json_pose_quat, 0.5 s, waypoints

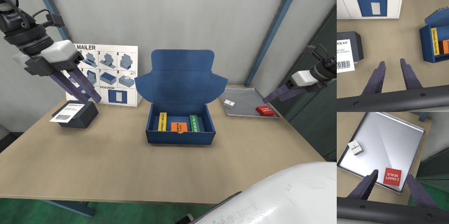R 342 -668 93, 41 -11 -91, -26 -97 0, 78. L 552 60 183, 8 -23 -97, -47 -86 17, 40. Base. Head -25 42. Camera 146 -36 418, 67 -32 -67, -43 -90 0
{"right": {"position": [0.342, -0.668, 0.093], "rotation": [0.028, 0.968, -0.129, 0.213], "gripper": 0.078}, "left": {"position": [0.552, 0.060, 0.183], "rotation": [0.104, 0.963, -0.239, 0.065], "gripper": 0.040}, "base": [0.000, 0.000, 0.000], "head": [-0.442, 0.735]}

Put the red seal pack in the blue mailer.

{"right": {"position": [0.344, -0.666, 0.034], "rotation": [0.032, 0.966, -0.144, 0.213], "gripper": 0.072}, "left": {"position": [0.551, 0.061, 0.183]}, "head": [-0.440, 0.735]}
